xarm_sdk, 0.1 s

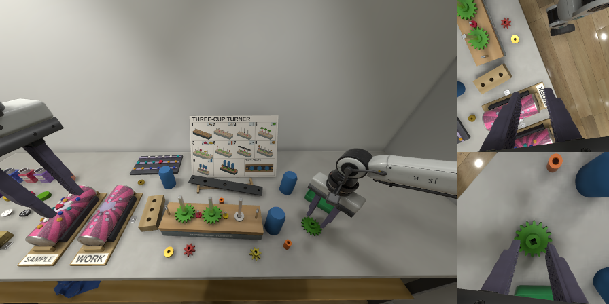R 483 -247 60, 0 0 -100, 69 72 0, 41. L 270 350 328, 0 0 -100, -100 7 0, 37. Base. Head 10 38. Camera 155 14 572, 78 13 -61, 17 -99 0
right.set_servo_cartesian([482.6, -246.9, 59.8, -179.9, 0.0, 136.3])
right.set_gripper_position(270)
left.set_servo_cartesian([269.9, 350.1, 328.1, -180.0, 0.0, -94.1])
left.set_gripper_position(247)
base.move(0.0, 0.0, 0.0)
head.move(9.6, 37.9)

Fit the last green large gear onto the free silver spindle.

right.set_servo_cartesian([482.4, -245.9, 53.8, -179.9, 0.1, 136.4])
left.set_servo_cartesian([269.9, 350.1, 328.1, -180.0, -0.1, -94.1])
head.move(9.4, 38.0)
